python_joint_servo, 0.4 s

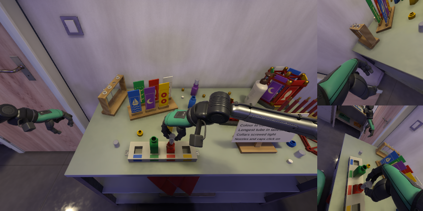R joints 67 56 -78 128 64 -54 13, 378 -53 941, 0 -1 -100, 50 86 0, 15, tips 15 31 124, 24 61 125, 6 61 125, -10 43 56, -22 41 51. L joints 17 70 -23 81 96 -48 -43, 484 459 848, 1 0 -100, -86 50 0, 39, tips 15 -20 124, 24 -74 126, 6 -73 125, -10 -40 66, -21 -39 60. Torso joints 302. Base. Head 0 40. Camera 114 0 1361, 72 0 -70, 0 -100 0
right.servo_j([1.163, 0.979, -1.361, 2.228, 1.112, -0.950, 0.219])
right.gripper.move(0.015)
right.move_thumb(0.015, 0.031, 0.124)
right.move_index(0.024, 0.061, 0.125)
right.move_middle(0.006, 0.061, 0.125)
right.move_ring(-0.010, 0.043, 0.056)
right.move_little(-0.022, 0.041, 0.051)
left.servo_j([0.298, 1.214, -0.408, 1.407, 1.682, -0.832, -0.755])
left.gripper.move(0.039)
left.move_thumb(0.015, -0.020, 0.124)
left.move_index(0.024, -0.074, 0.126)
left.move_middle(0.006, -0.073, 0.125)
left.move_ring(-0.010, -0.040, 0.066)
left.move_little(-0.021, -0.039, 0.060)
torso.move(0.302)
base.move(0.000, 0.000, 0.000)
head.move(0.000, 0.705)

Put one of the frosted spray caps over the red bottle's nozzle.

right.servo_j([1.142, 0.976, -1.373, 2.217, 1.085, -0.931, 0.217])
right.gripper.move(0.001)
right.move_thumb(0.018, 0.050, 0.118)
right.move_index(0.022, 0.052, 0.122)
right.move_middle(0.005, 0.051, 0.121)
right.move_little(-0.021, 0.041, 0.051)
left.move_ring(-0.010, -0.040, 0.065)
